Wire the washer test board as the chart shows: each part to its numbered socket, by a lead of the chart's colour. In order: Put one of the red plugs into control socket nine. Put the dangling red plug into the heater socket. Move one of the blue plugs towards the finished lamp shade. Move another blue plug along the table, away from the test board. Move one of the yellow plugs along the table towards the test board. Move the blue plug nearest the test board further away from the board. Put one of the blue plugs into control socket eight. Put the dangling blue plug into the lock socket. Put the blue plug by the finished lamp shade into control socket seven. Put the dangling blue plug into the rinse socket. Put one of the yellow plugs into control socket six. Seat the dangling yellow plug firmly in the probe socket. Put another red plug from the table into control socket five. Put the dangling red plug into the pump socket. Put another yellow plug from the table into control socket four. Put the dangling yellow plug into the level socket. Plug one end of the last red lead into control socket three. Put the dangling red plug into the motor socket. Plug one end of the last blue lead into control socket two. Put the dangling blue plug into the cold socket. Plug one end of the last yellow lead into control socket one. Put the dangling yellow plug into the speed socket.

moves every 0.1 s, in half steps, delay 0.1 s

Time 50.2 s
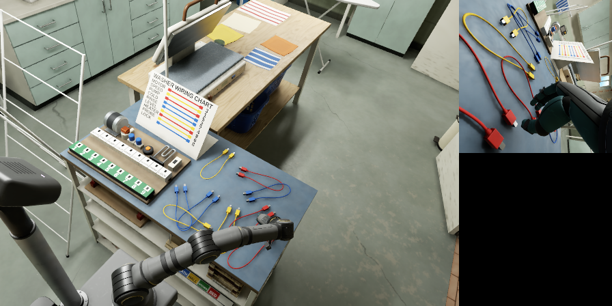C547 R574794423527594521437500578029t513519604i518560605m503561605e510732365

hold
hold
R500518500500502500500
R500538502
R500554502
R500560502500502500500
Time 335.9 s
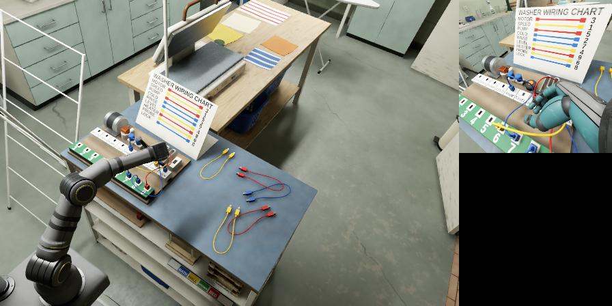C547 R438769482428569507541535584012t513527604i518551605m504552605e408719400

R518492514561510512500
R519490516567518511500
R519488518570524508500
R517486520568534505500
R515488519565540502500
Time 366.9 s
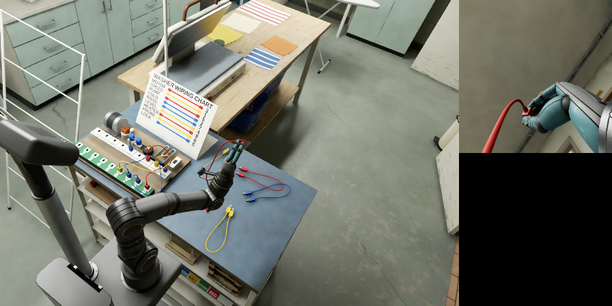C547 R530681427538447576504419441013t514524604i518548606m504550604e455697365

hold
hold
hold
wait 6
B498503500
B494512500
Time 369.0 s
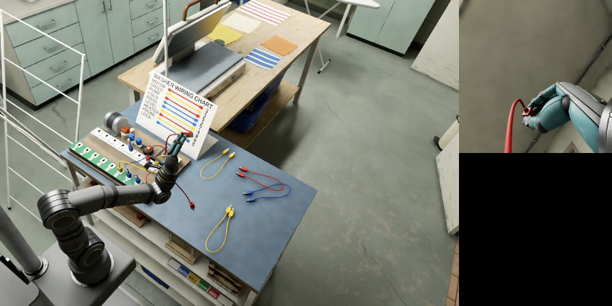C547 R482681430539447575504419441013t513524604i518548606m504551605e407697368

B478540500
Rm500496498 B484529500
B490518499
hold
hold
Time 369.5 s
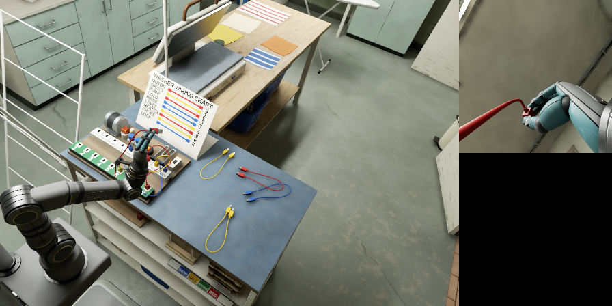C547 R461680431539447575504419441013t513524604i518548606m504550605e386697369

hold
hold
hold
hold
hold
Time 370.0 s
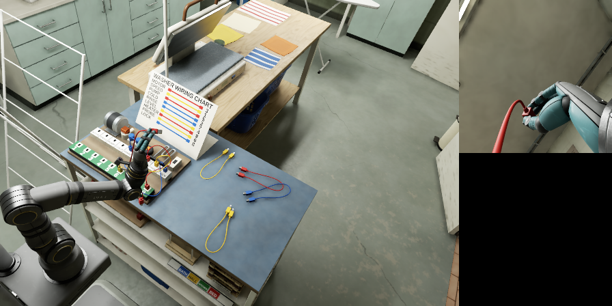C547 R461681430539447575504419441012t513524604i518548606m504550605e386697369

hold
hold
hold
hold
hold
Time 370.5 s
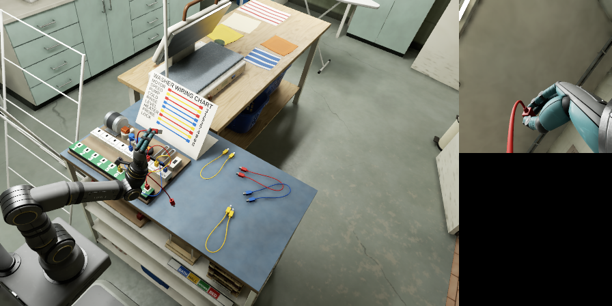C547 R461681430539447575504419441012t513524604i518548606m504550605e386697369

hold
hold
hold
hold
hold
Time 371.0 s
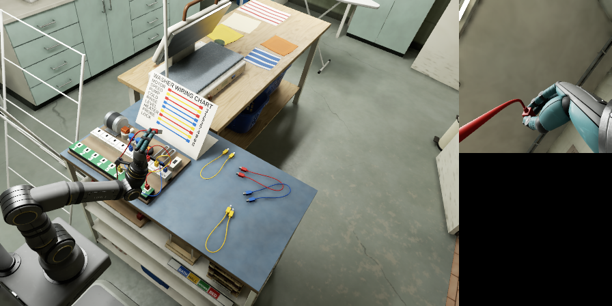C547 R461681430539447575504419441012t513524604i518548606m504550605e386697369

hold
hold
hold
hold
hold
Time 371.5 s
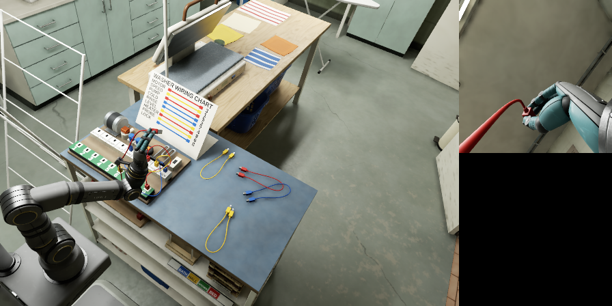C547 R461681430539447575504419441012t513524604i518548606m504550605e386697369

R481512513510500512500
R460524525522500525500
R433538538533500539500
R416548543537500550500
R404558544535500560500t502515495i499489496m500496498
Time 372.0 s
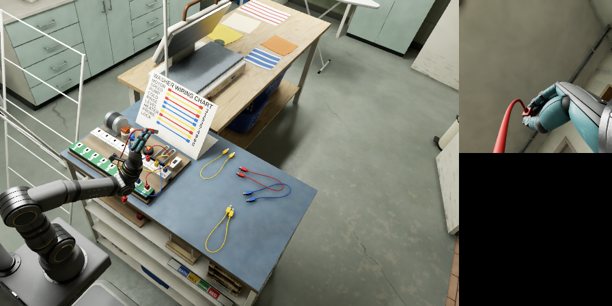C547 R456683433544444570512426434012t513524604i518548606m504550605e384697368

R394564540530498567500t502517494i499488495m500495498
R388570533521496571500t503519494i499487495
R387574527514492574500
R386576518505488576500
R391578515501484578500
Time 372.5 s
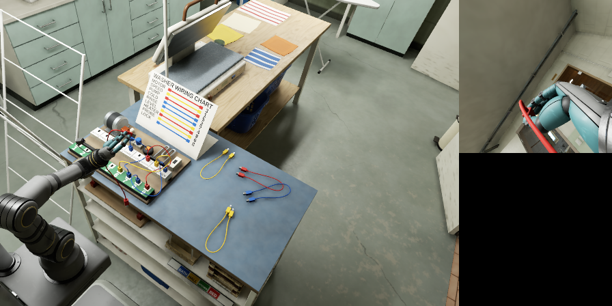C547 R436696441566456561541453422012t514525604i519548606m504550605e383698363

R394580512493482576500t501518494i498484494m500493497
R398582511489480575500
R402584511483478574500
R406586512481478574500
R412586513480478571500
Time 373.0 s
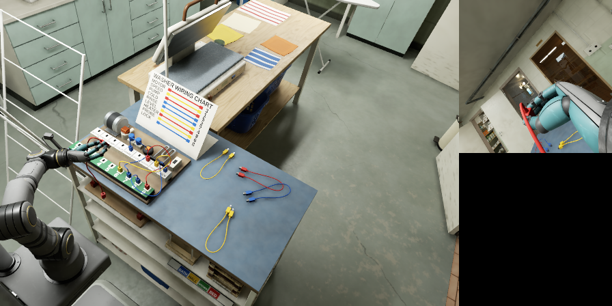C547 R414714443571495570568480430012t513524604i519547606m503550605e385699358

R418590512479480567500
R436596514481482555500
R456606518486488542500
R481614523491492527500
R499622526
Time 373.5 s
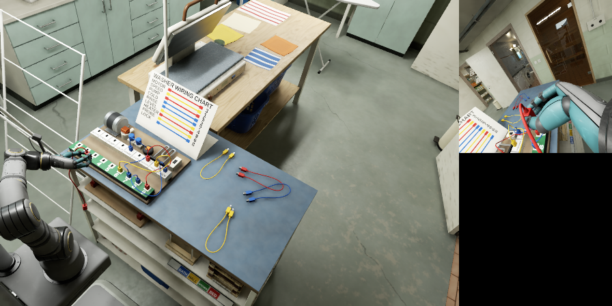C547 R398734446555532577581504441012t513524604i519547606m503550605e387699360

R512622531
R520620534
R522614543
R525606552
R523598560
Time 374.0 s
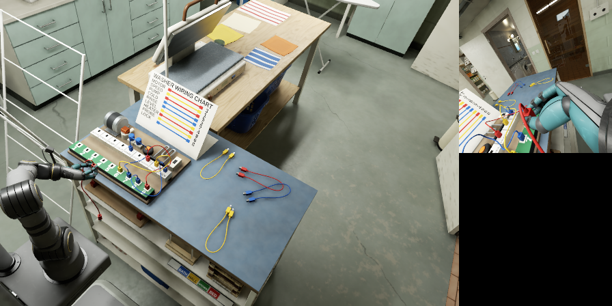C547 R399758453552536577581507442012t512524604i519547606m503550605e384697376

R522588563
R517572569
R514556574
R511540580
R508530583
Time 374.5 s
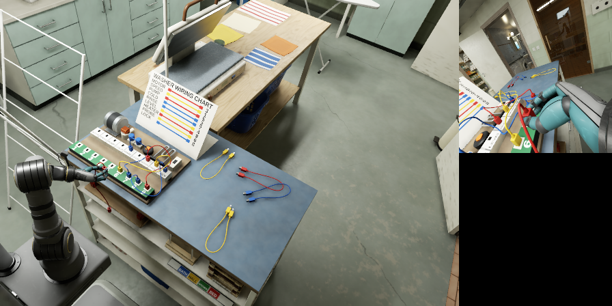C547 R402775466552537577581507442012t512524604i519547606m503550605e382702398

R506526583
R502522582
R496520573e488534551
R492518562
R487516546
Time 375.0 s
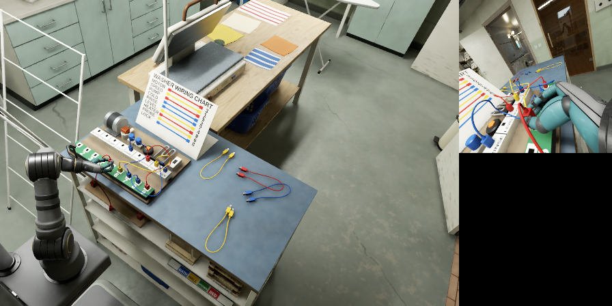C547 R403781482552537577581507441012t512524604i519547606m503550605e381709412

R487512534t502516495i498487495m500494498
R490508520t501513497i498488496m500495499
R494502511
Rt501514496
Rt502516496i499488496m501495498
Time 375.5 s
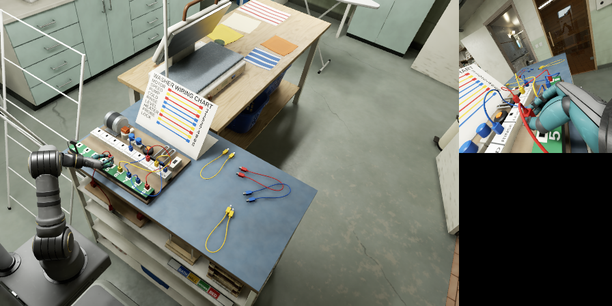C547 R401784489552537577581507442013t512523605i518547606m503549606e379713417

hold
R502500500
hold
hold
hold
hold
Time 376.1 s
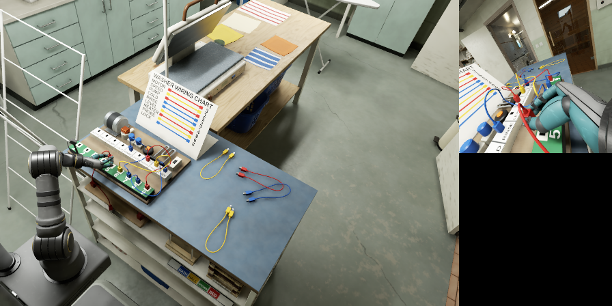C547 R400784490552537577581507442012t512523605i517547607m504549606e379713417

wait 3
R503508496
R501516496500502502500
R501526494
R501528496
R501526496500502500500
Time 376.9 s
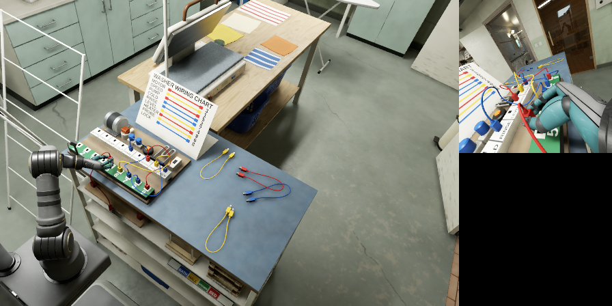C547 R400787489552537577581508441012t512523605i517547607m504549606e379714418

R502520498
R502516498
R502512498
R502510498
R502508498
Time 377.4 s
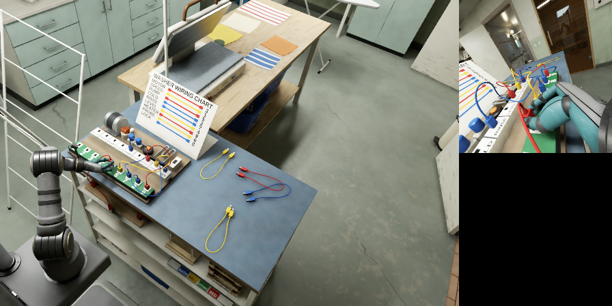C547 R400791489553537576580508441012t512523605i517547607m504549606e378717421

hold
hold
hold
R502506500t502519494i499485494m500493497
R500512502t503527490i499480491m500491496
